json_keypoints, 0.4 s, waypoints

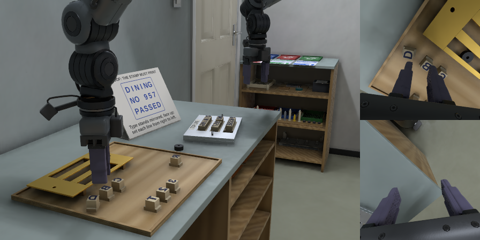R 249 -309 113, 0 0 -100, -59 -81 0, 74. L 326 570 69, 0 -1 -100, 45 -89 1, 29. Base. Camera -116 1145 382, 41 -87 -28, -91 -42 -1
{"right": {"points": [249.1, -308.9, 233.1, 276.7, -271.0, 113.0, 221.5, -347.1, 113.2]}, "left": {"points": [325.5, 571.3, 189.4, 336.7, 548.6, 69.6, 314.8, 592.3, 69.3]}, "base": [0.0, 0.0, 0.000]}

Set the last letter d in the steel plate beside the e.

{"right": {"points": [249.2, -309.2, 233.1, 276.7, -271.3, 113.0, 221.6, -347.5, 113.2]}, "left": {"points": [331.9, 602.2, 170.0, 341.3, 579.2, 50.1, 321.9, 624.1, 50.0]}, "base": [-0.1, 0.1, 0.000]}
